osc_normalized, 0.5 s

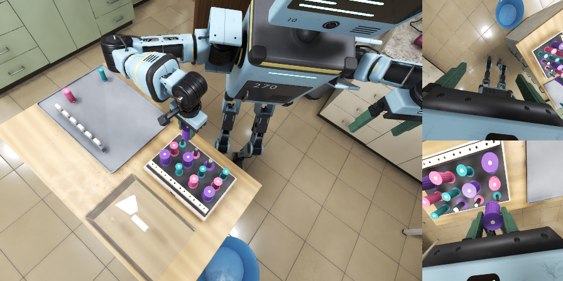R 324 -345 1051, 0 0 -100, -62 -79 0, 37. L 412 128 1285, 0 0 -100, 0 -100 0, 110. Base. Camera 695 -343 1692, -46 11 -88, -1 99 13

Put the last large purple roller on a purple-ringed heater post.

[0.407, 0.481, -0.067, 0.000, 0.000, 0.000, 0.53, 0.000, 0.000, 0.000, 0.000, 0.000, 0.000, -1.00, 0.000, 0.000, 0.000]
